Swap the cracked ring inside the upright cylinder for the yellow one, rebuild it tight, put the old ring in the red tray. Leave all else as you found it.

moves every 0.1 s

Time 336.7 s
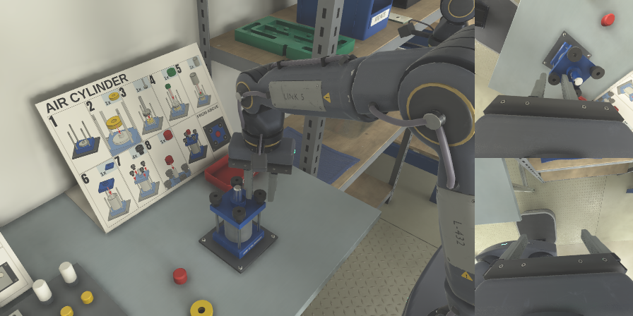C539 R602614434500600500567500575110e672541403 L509631383500600500402500520030e549541323

L500500500500505500500
L500500500500525500500
L501500499500547500500
L500499499500559500500
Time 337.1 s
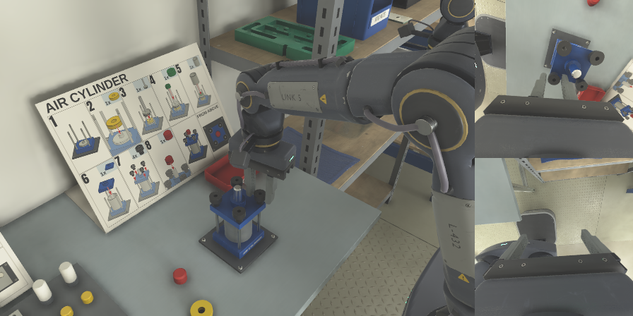C539 R602614434500600500567500575110e672541403 L509632383500600500421500561030e548542322

L500499499500562500500
L500499499501562500500
L501499499501562500500
L501499499500561500500
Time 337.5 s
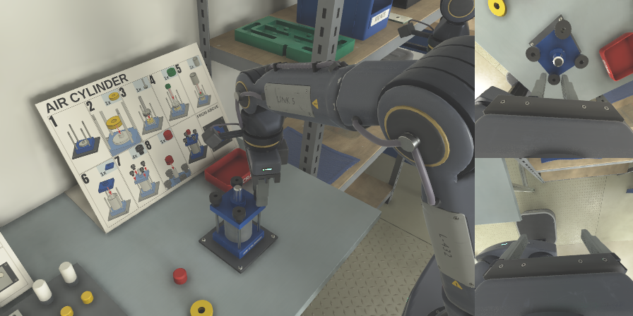C539 R602614434500600500567500575110e672541403 L509631383500600501499499600030e544543319

L501500499500561500500
L500500500500561500500
L500499499500562501500
L501499499500561500500
